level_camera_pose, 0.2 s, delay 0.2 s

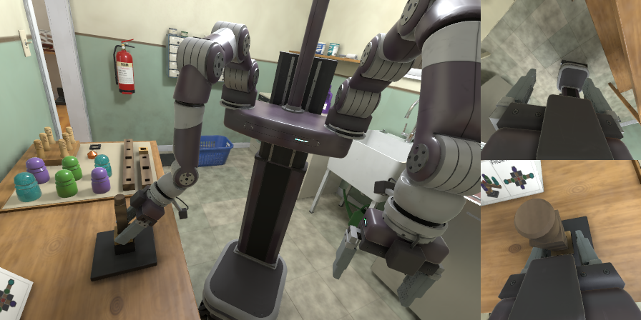R -242 472 436, -63 72 -29, -41 1 91, 57. L 267 312 237, 0 100 0, -93 0 36, 94. Base. Camera 1351, 7 45 89, 99 -15 0
R439618359437572471459501591057 L567578309500600500407500536094 B500500500

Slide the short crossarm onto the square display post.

R450610364
